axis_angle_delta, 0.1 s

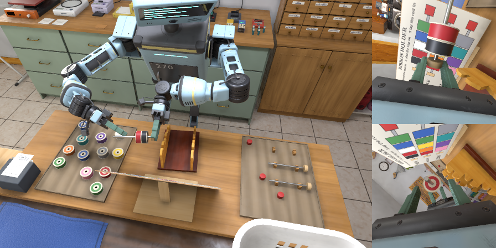R 612 -108 211, 26 91 -33, -53 -15 -83, 62. L 607 26 207, 92 -1 -40, -40 -8 -91, 30. Base. Camera 1209 262 955, -67 -12 -73, -17 98 0

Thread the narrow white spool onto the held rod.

right position: -2.3 -2.3 -0.9; rotation: -0.79 -0.50 0.35 12.7
left position: -0.7 3.9 0.0; rotation: -0.52 -0.34 0.78 0.1; gripper: 0.0
base: 0.0 0.0 0.0
